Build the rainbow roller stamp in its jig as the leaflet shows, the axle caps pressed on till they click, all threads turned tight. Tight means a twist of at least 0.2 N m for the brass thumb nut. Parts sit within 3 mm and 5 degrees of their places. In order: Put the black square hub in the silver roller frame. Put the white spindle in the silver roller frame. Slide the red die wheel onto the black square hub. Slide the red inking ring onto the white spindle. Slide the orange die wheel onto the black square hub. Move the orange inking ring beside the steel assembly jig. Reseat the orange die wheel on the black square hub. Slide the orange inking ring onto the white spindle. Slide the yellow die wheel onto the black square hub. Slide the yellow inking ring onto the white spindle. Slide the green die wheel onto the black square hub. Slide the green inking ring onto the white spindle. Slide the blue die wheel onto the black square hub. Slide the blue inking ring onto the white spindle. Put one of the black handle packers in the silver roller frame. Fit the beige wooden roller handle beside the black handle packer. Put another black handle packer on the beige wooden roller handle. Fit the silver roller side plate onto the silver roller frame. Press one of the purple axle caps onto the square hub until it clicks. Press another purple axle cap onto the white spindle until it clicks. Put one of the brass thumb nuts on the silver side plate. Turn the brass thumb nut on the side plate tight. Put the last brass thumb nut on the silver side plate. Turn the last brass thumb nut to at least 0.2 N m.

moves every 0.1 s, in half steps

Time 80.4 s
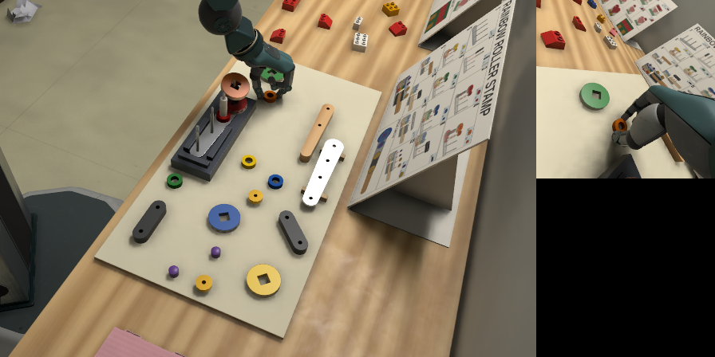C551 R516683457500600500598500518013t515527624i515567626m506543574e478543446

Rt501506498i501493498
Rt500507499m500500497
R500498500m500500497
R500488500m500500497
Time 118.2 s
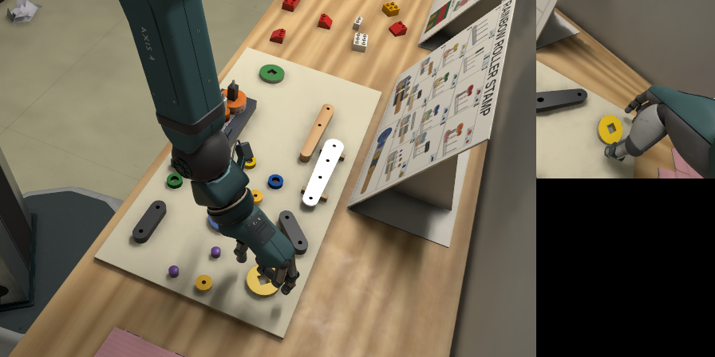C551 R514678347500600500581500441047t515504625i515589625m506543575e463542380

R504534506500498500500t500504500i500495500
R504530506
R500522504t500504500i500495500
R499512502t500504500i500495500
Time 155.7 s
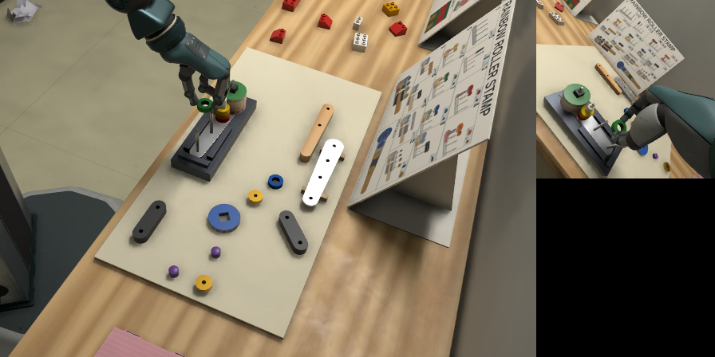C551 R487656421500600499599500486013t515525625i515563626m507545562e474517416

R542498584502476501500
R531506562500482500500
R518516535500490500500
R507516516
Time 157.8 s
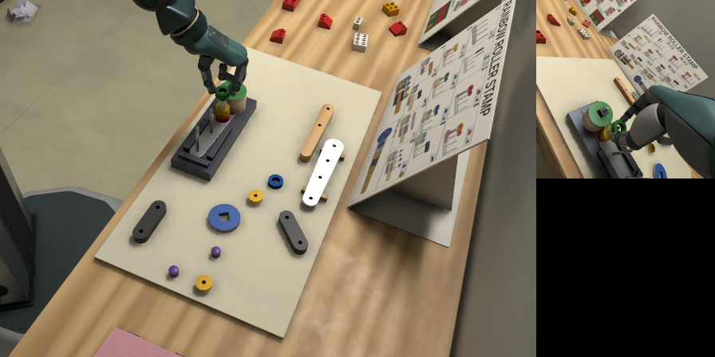C551 R493662433500600500600500499013t515525625i515563626m507545562e477522429

R502510501
R500510500
R500510500
R500510500
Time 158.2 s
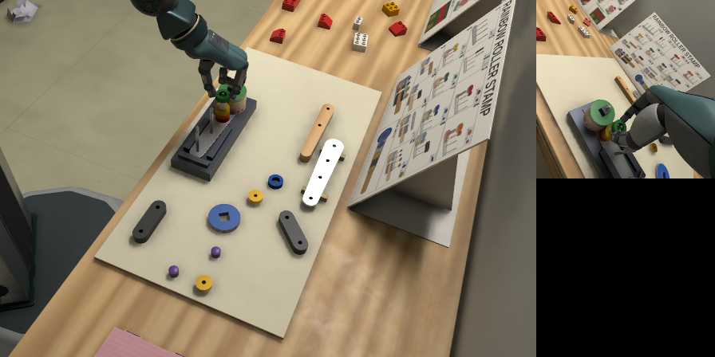C551 R493664433500600500600500499013t515525625i515563626m507545562e477524429

R500510500
R500510500
R500512500
R500512500
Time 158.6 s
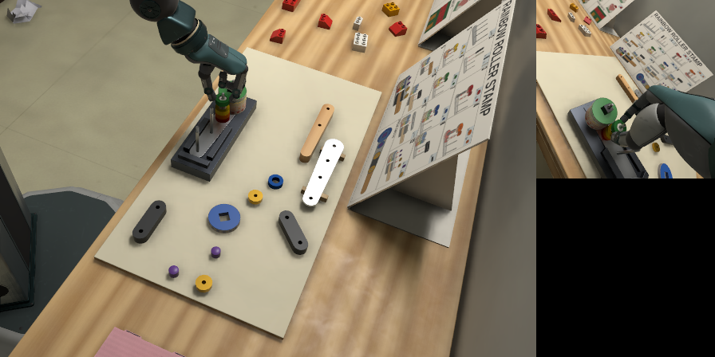C551 R493667433500600500600500499013t515525625i515563626m507545562e478526429

R500510500
R500510500
R500510500
R500508500
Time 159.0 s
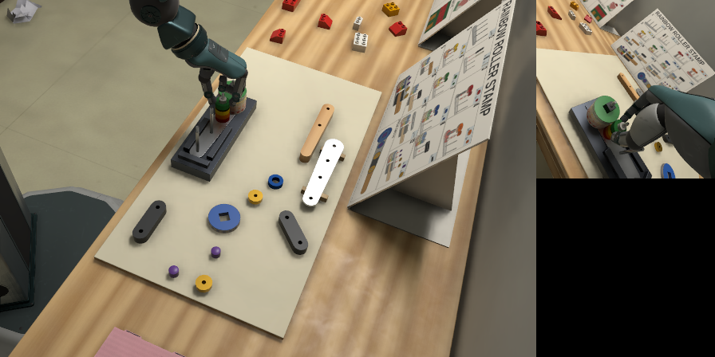C551 R493669433500600500600500499013t515525625i515563626m507545562e478529429

R500506500
hold
hold
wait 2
Rt501506499i501495499
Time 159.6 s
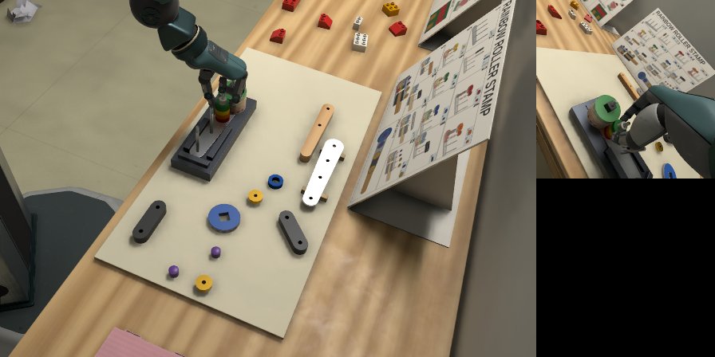C551 R493669433500600500600500499013t515525625i515563626m507545562e478530429

Rt500501500i500499500
Rt500498500i500502500
Rt500496500i500503500
Rt500493499i500510499m500500502
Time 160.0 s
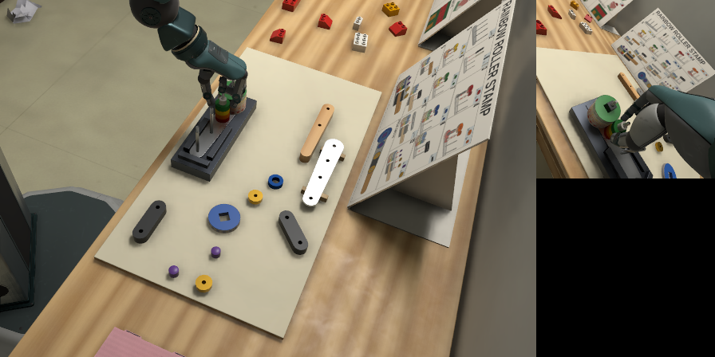C551 R493669433500600500600500499018t515522625i515566626m507545562e478530429

hold
Rt500499500m500498507
Ri500502500m499498508
Rm499499507
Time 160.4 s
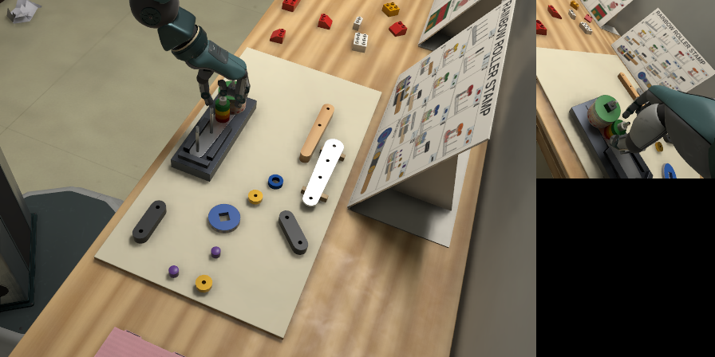C551 R493669433500600500600500499024t515519624i515574625m506543570e478530429

Rm500501505
Ri500499500m500501503
hold
hold
hold
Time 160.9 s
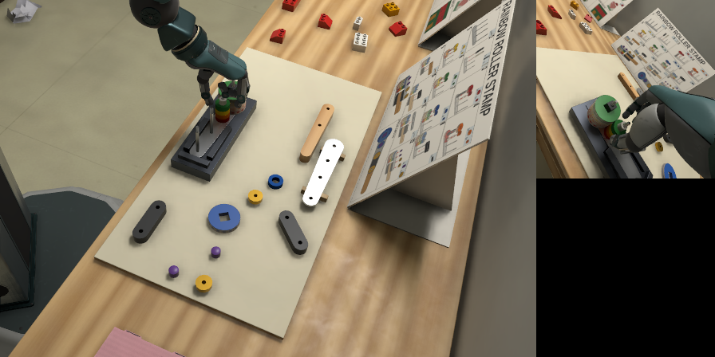C551 R493669433500600500600500499023t515520625i515573625m506543574e478530429

R500488500
R501472498
R500452496500502500500
R498442488502506501500t500494500i500506500
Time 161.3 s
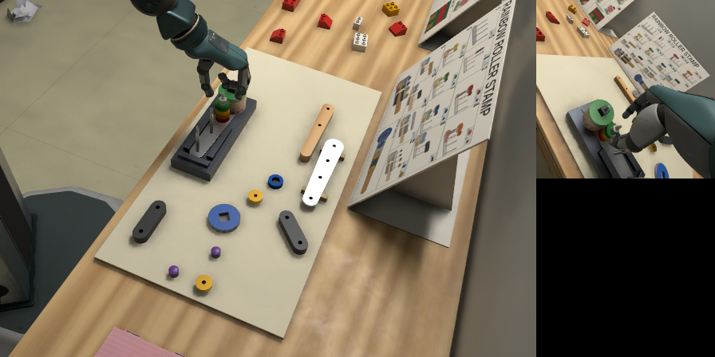C551 R493662432500600500600500498024t515520625i515574625m506543574e477524429

R501454466504516501500t500484500i500516500
R503474439506526500500
R504492422507532499500
R502506415507534499500
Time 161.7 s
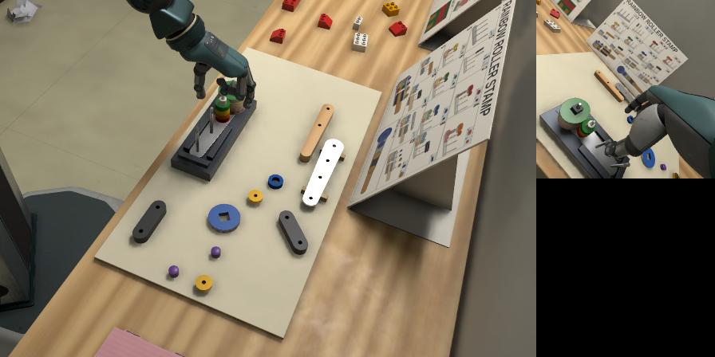C551 R493657420501600505598500479046t515505625i515589625m506544574e474517420

R501510412507536499500
R500510409508536497500
R499512407508536497500
R500512405508536497500
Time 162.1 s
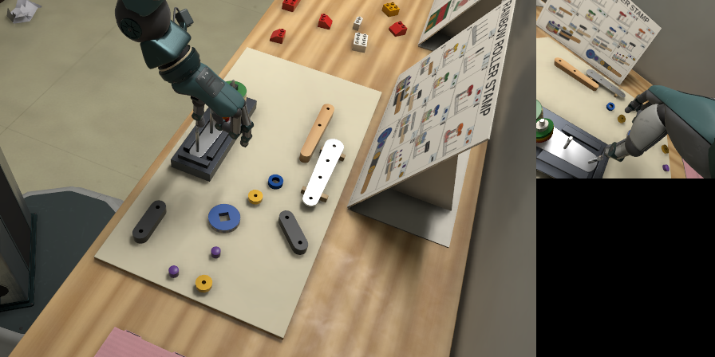C551 R494660401505599511588501453048t515504625i515589625m506544574e472519405

R500512403507536494500
R498514402507536494500
R497522406507534494500
R498532413505530493500
